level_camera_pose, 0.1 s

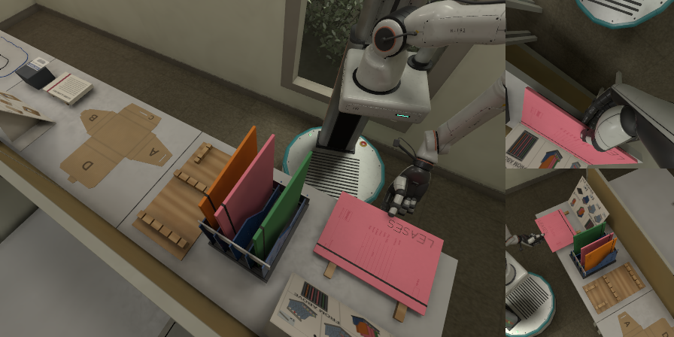R 440 854 297, -53 0 -85, 0 100 0, 7, tips 21 51 177, 34 80 178, 9 78 179, -14 57 93, -31 55 84. Base. Camera 874, -4 86 50, 100 5 0
R610713324447500415500600500007t500500500i500500500m500500500r500500500l500500500 B500500500

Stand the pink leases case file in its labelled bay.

R610713324447500415500600500000t503526490i497485495m499490493r500500497l501501497
